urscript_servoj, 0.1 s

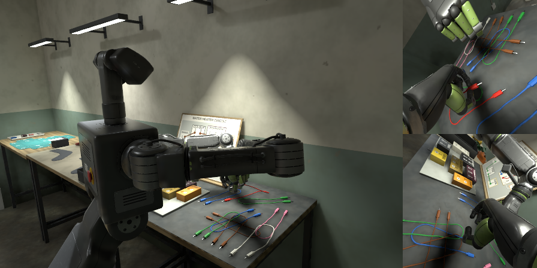R joints 93 34 -102 103 102 -43 -19, 434 -14 115, 0 0 -100, 13 99 0, 12, tips 17 28 106, 18 66 108, 6 43 74, -10 40 66, -22 39 60. L joints 67 24 -65 64 97 -74 -69, 554 70 67, 8 -2 -100, 16 99 -1, 0, tips 17 -35 106, 20 -56 108, 6 -45 63, -10 -43 56, -22 -42 51. Torso joints 400. Base. Camera -183 -805 564, 52 83 -21, 84 -54 -4
servoj([1.6180, 0.5938, -1.7858, 1.8063, 1.7717, -0.7569, -0.3403]) # right
rq_move(224) # right
set_thumb([0.017, 0.028, 0.106]) # right
set_index([0.018, 0.066, 0.108]) # right
set_middle([0.006, 0.043, 0.074]) # right
set_ring([-0.010, 0.040, 0.066]) # right
set_little([-0.022, 0.039, 0.060]) # right
servoj([1.1721, 0.4115, -1.1326, 1.1247, 1.6896, -1.2987, -1.1962]) # left
rq_move(255) # left
set_thumb([0.017, -0.035, 0.106]) # left
set_index([0.020, -0.056, 0.108]) # left
set_middle([0.006, -0.045, 0.063]) # left
set_ring([-0.010, -0.043, 0.056]) # left
set_little([-0.022, -0.042, 0.051]) # left
set_torso([0.400])
set_base([0.000, 0.000, 0.0000])

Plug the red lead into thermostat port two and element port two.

servoj([1.5622, 0.4722, -1.7693, 1.6337, 1.7998, -0.7588, -0.4144]) # right
rq_move(225) # right
set_middle([0.006, 0.044, 0.074]) # right
set_little([-0.021, 0.039, 0.060]) # right
servoj([1.2499, 0.4336, -1.1215, 1.0586, 1.7254, -1.3220, -1.2832]) # left
set_thumb([0.018, -0.044, 0.102]) # left
set_index([0.021, -0.047, 0.103]) # left
set_middle([0.006, -0.045, 0.064]) # left
set_ring([-0.010, -0.042, 0.056]) # left
set_little([-0.021, -0.042, 0.051]) # left
set_base([0.000, 0.000, 0.0003])
